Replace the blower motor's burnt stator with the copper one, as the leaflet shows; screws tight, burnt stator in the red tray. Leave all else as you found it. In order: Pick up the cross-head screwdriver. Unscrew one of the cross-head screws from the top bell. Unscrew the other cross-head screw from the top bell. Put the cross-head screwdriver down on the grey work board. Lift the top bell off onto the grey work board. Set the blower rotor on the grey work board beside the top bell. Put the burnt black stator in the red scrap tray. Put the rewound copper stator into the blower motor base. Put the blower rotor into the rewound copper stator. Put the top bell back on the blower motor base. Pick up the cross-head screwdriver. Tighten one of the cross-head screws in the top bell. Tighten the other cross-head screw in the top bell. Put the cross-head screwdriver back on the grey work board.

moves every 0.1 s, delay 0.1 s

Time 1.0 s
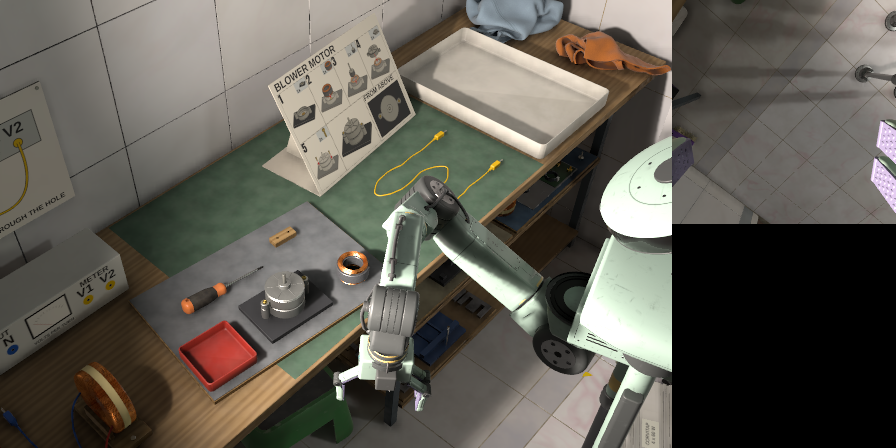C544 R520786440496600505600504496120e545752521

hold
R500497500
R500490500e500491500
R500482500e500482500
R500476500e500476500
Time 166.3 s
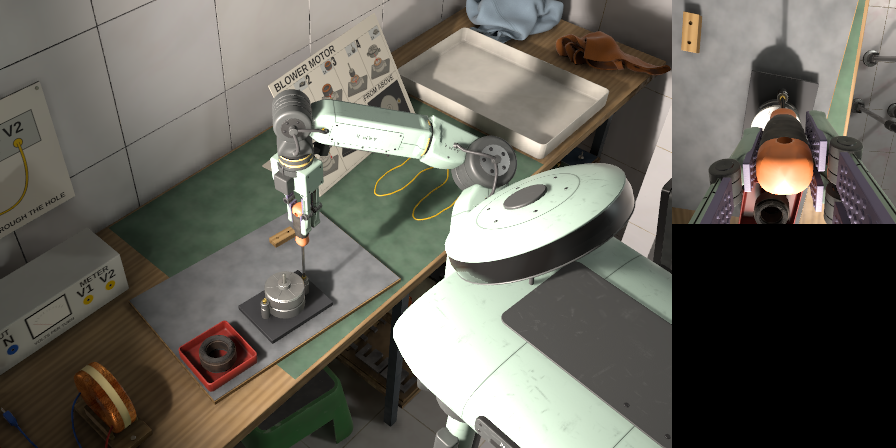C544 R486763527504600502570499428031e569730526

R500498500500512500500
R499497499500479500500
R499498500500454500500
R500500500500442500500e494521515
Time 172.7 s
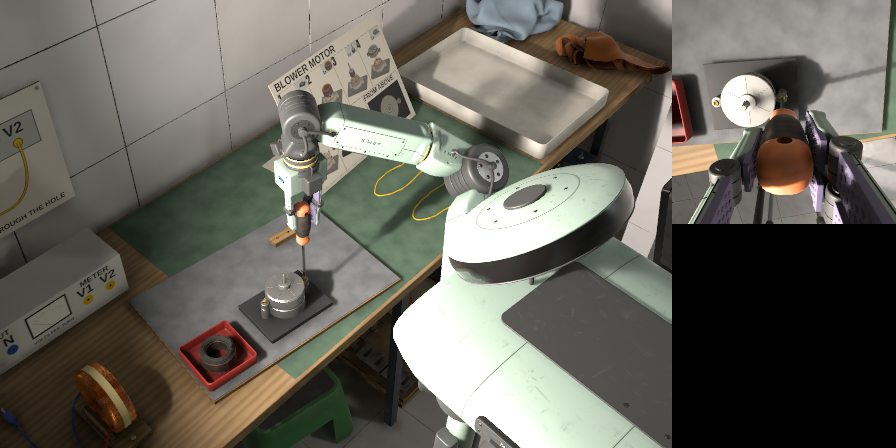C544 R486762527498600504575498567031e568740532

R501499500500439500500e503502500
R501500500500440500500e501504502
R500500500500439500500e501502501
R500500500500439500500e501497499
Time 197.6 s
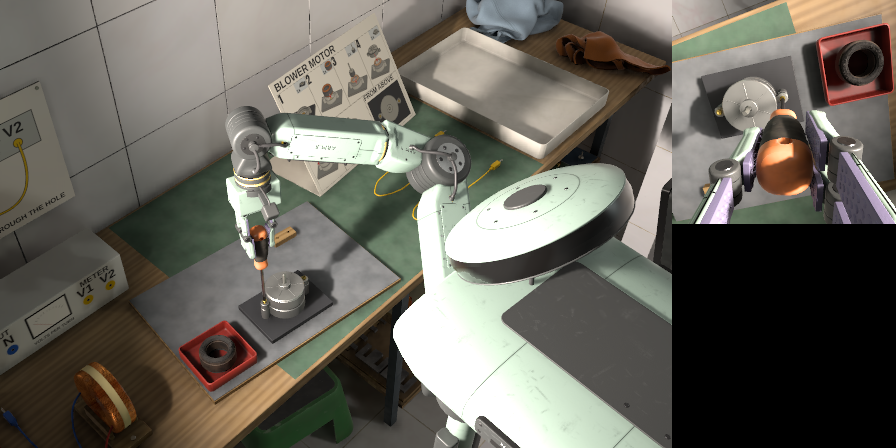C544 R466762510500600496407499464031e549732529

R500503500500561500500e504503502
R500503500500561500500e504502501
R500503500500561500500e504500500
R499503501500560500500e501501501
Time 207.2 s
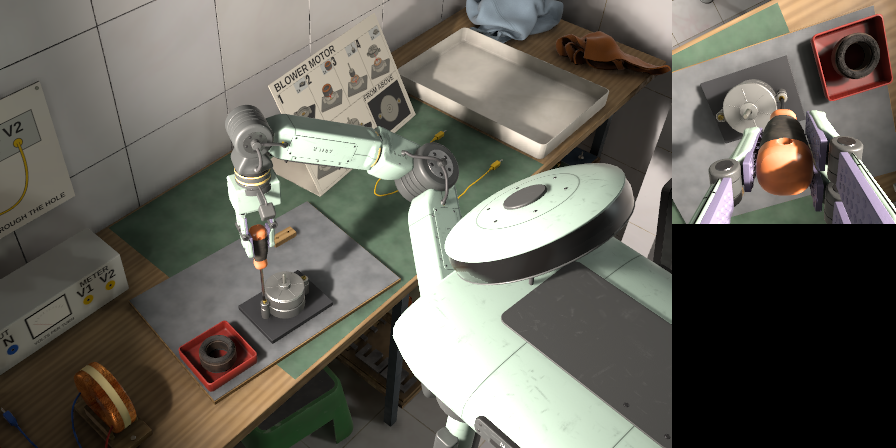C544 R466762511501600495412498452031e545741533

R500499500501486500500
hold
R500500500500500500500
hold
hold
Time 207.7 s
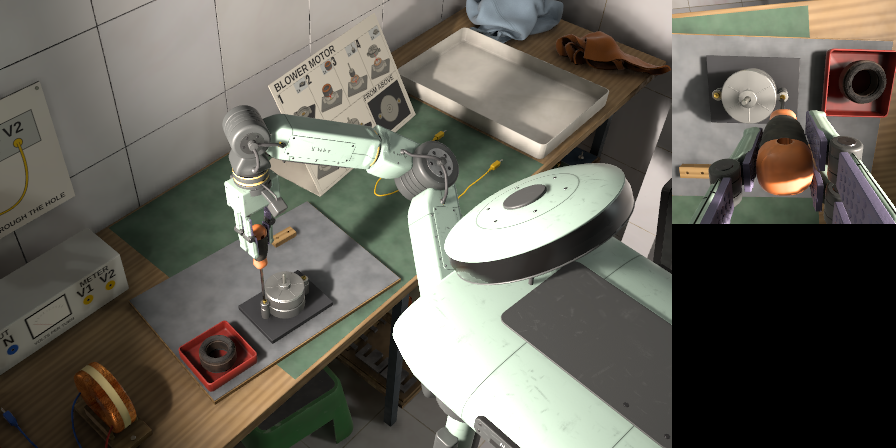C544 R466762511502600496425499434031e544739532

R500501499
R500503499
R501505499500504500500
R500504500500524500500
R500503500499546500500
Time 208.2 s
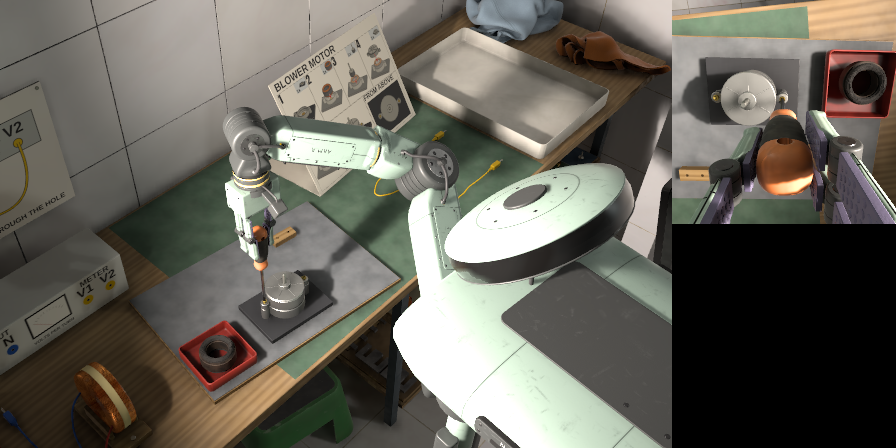C544 R466763510502600496423499436031e545740532

R500503501499558500500
R500503500500561500500e514486493
R500503500500561500500e507497498
R499503500500562500500e502504502
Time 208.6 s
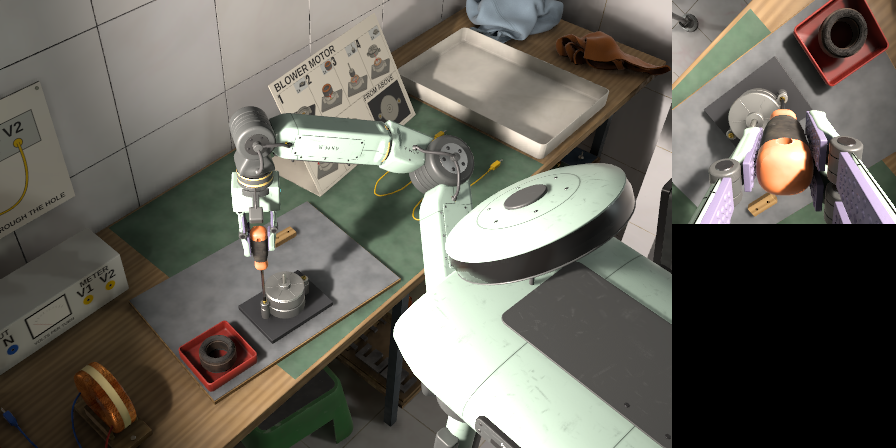C544 R466763510498600496400498504031e551733529

R499503500500561500500e502502501
R500503500500560500500e502500500
R500503500500560500500e502499499
R500503500500561500500e499500500
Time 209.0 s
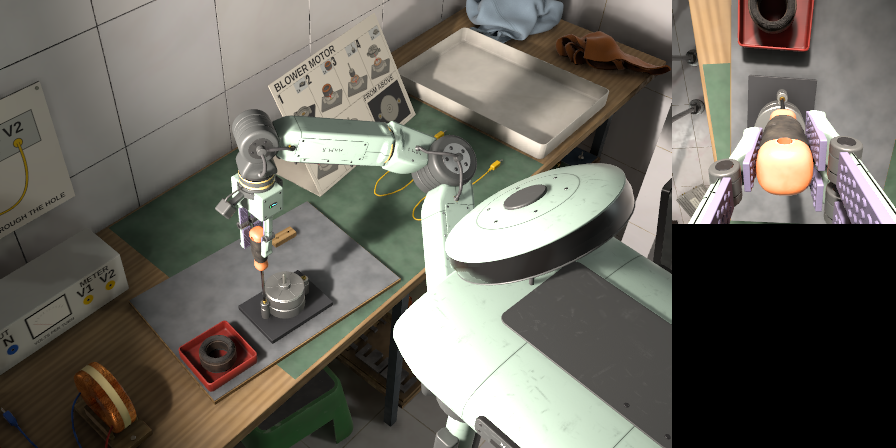C544 R466763510495600499439498579031e552733529

R499503500500561500500e496502502
R500503500500562500500e496499500
R500503501499562500500e497497498
R500503501499561500500e496498498
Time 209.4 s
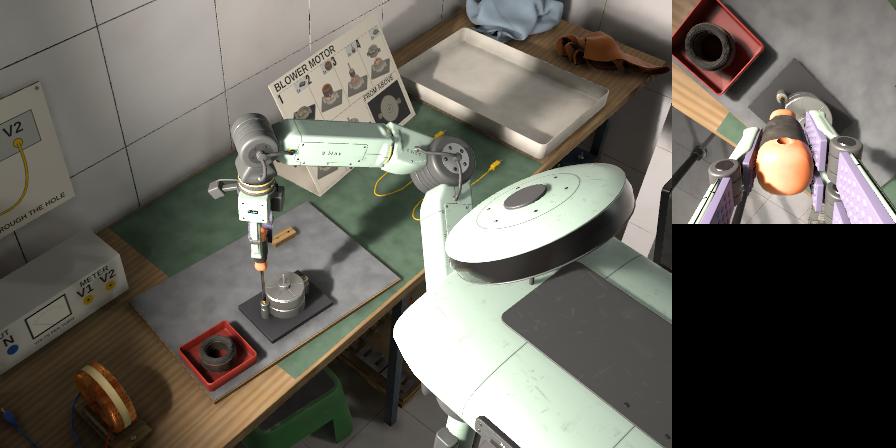C544 R466763510496600503522498598031e551733529

R499503500500562500500e494499499
R499503500500562499500e493499499
R500503500500561500500e495500500
R500503501500561500500e496500500
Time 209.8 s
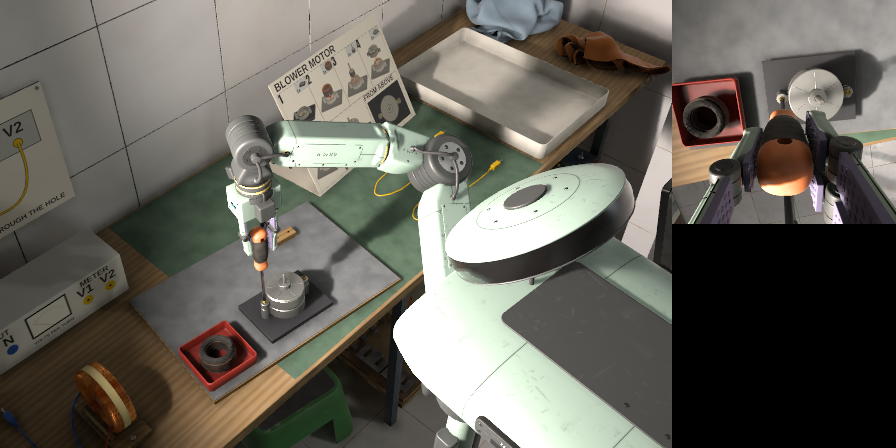C544 R466763510500600505589498546031e549731528

R500503500499562500500e497497498
R500503500499561500500e498499499
R500503500500562500500e502492495
R500502501499559500500e504488492
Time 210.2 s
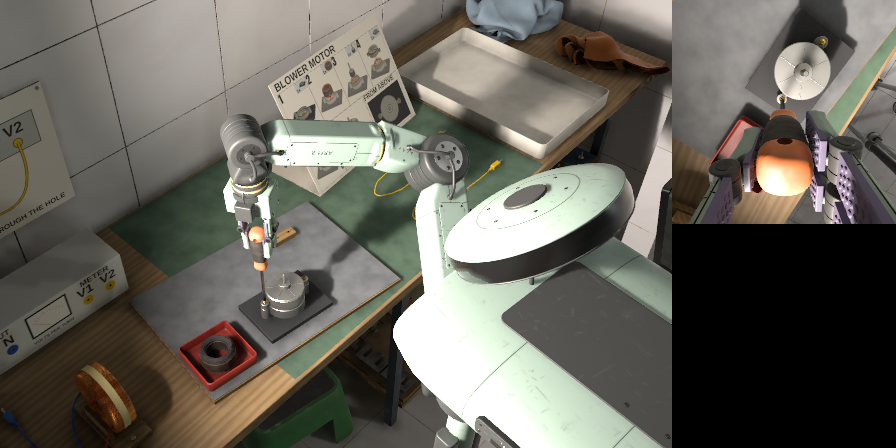C544 R466763510503600504593498463031e548730527

R500500500499537500500
R500497499500511500500e500499499
R500497499500479500500
R500498500500454500500
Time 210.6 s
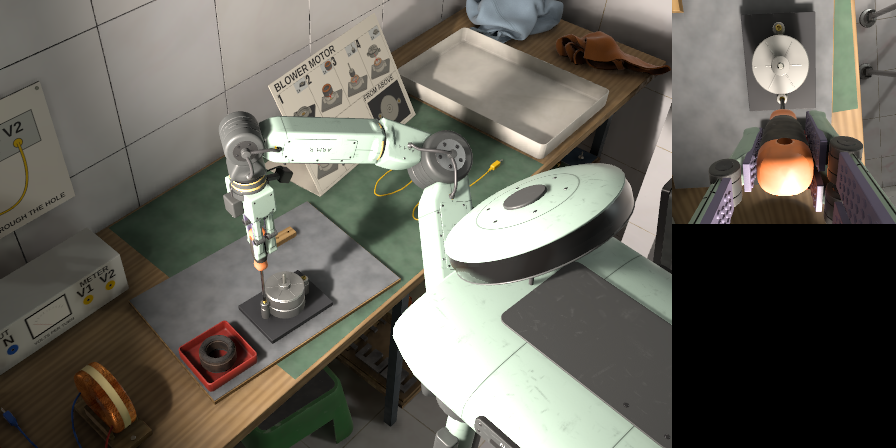C544 R466763510505600502561498421031e548727525

R500500500500441500500
R500500500500439500500
R500500499500439500500
R500500500500440499500e496514507
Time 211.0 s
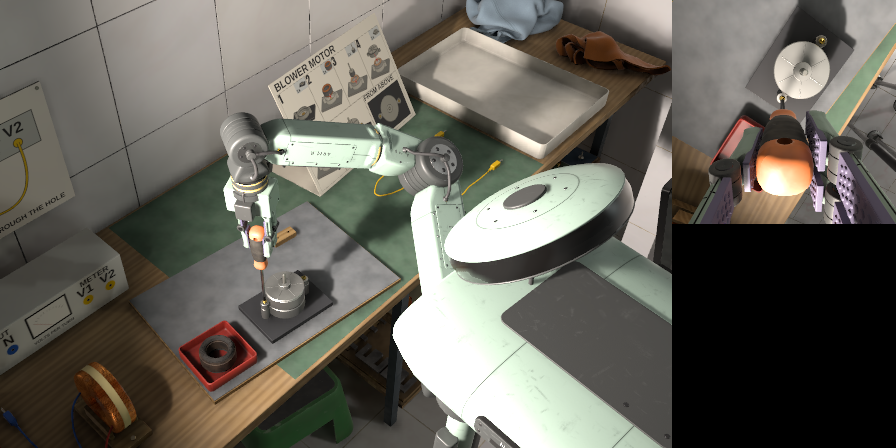C544 R466762510502600504599499483031e545736530

R500500500500439499500e500506503
R500500500500440500500e505501501
R500500499500440500500e507500501
R500500500500439500500e503505503
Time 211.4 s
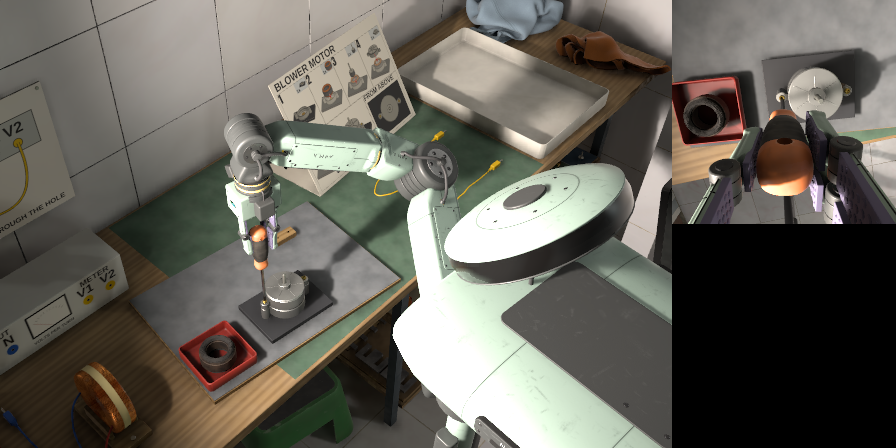C544 R466762510499600505577498564031e545740532

R500499500500439500500e503505503
R500500500500440500500e504503501
R500500500500440500500e503503501
R501500500500440500500e501502501
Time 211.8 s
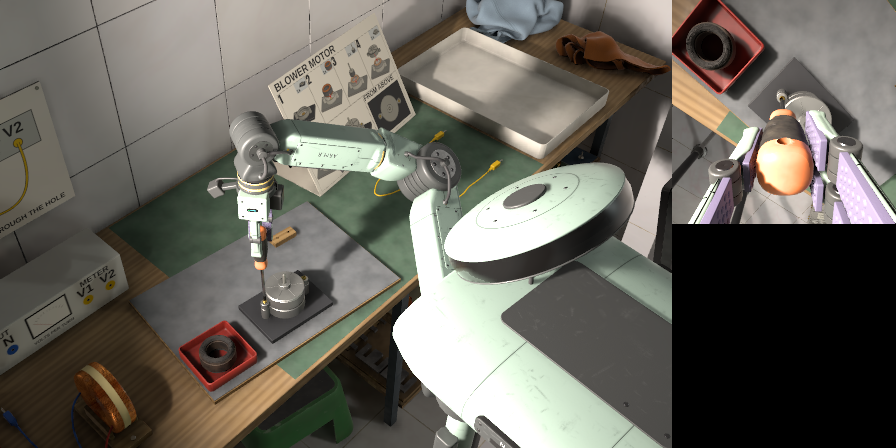C544 R466762510496600502500498600031e546741533

R500499500500440500500e501500501
R500500500500440500500e499501501
R500500500500440500500e498500500
R501500500500440499500e499498498
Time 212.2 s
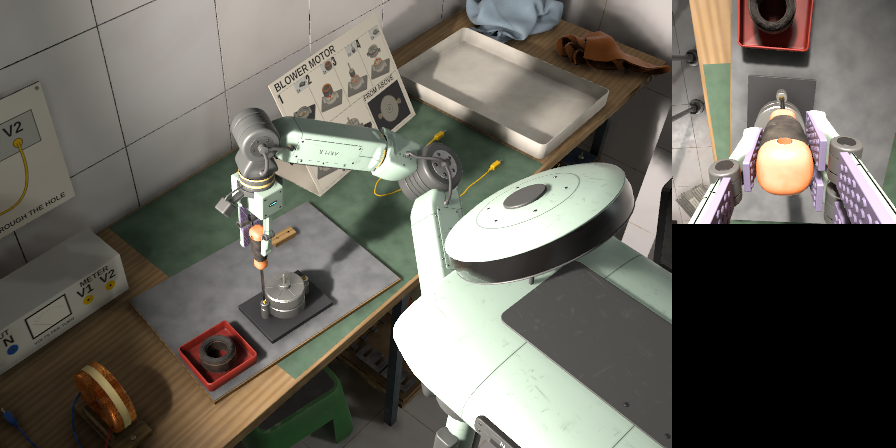C544 R466762510496600498423498564031e546742534

R501499500500438500500e499497498
R500500500500439500500e496498499
R499500501500439500500e494499499
R500500500500444500500e497495497
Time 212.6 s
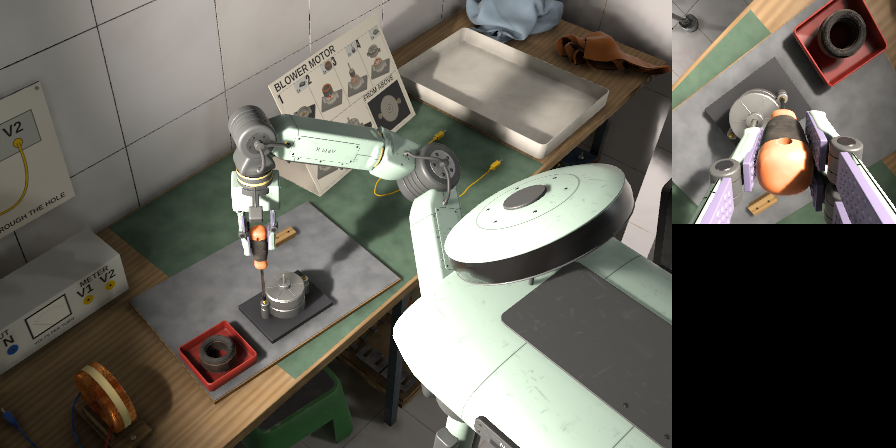C544 R466762510499600495402498482031e545741533

R500500500500463500500e500494497
R500499500501486500500
hold
R500500500500500500500
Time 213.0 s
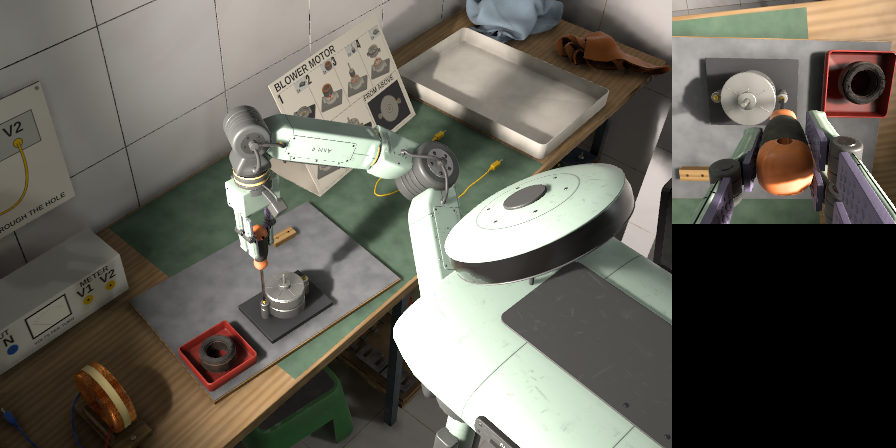C544 R466762510502600496425498434031e545739532

hold
R500502500
R500505500500504500500
R500504500500524500500
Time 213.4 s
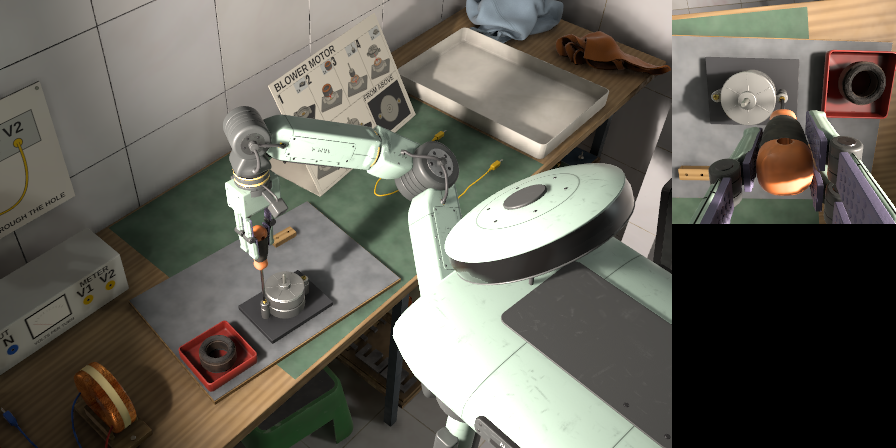C544 R466763510502600496424499435031e545740532

R500502500500546500500
R500503500500559500500
R500503500500561500500e514487493
R500503500500560500500e507498499
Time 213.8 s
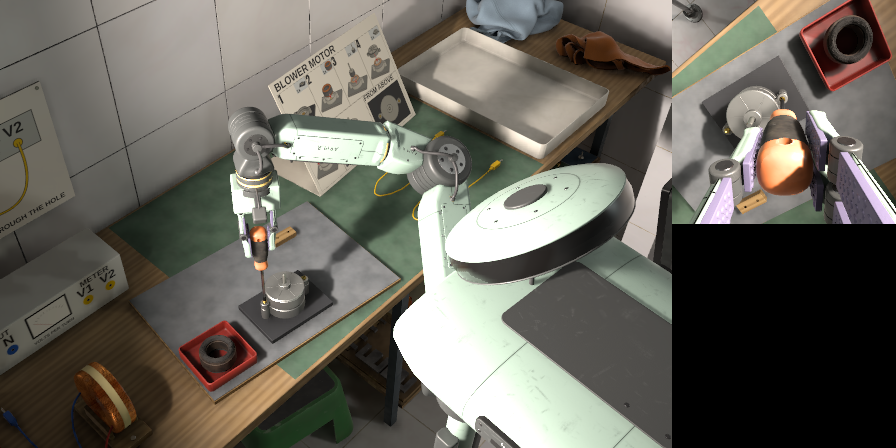C544 R466763510498600496400498494031e550734530

R499503500500561500500e503505503
R499503500500562500500e502502501
R500503500500561500500e502500500
R500503500500561500500e502499499
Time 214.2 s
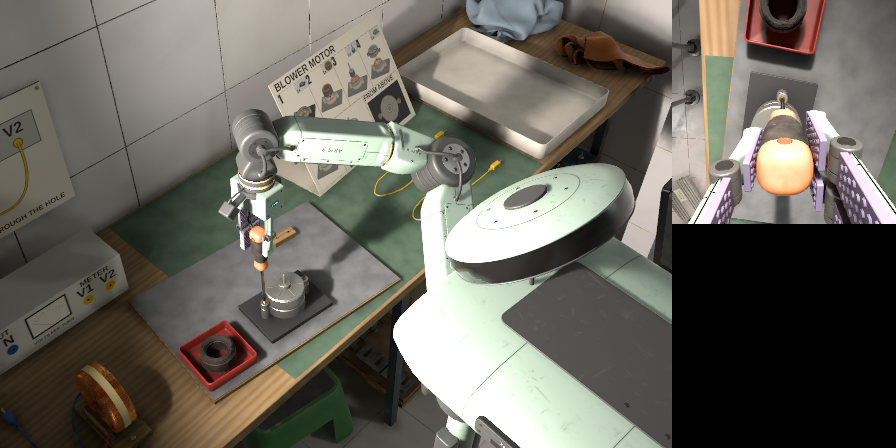C544 R466763510495600498431498573031e551734529

R500503500500560500500e499500500
R499503500500562500500e496502501
R499503500500561500500e496499500
R499503501500562500500e497497498
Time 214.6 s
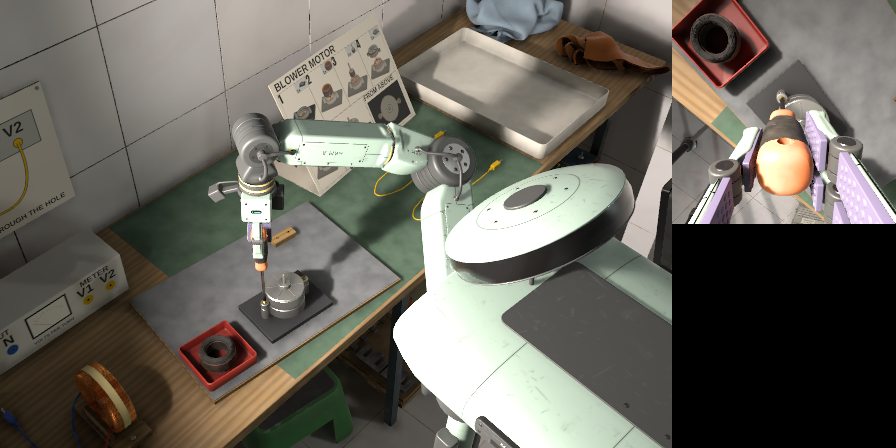C544 R466763510495600503510498599031e551733529

R500503501500562500500e496498499
R500503501500560500500e495499499
R500503500500562500500e496497498
R500503500500561500500e495499499
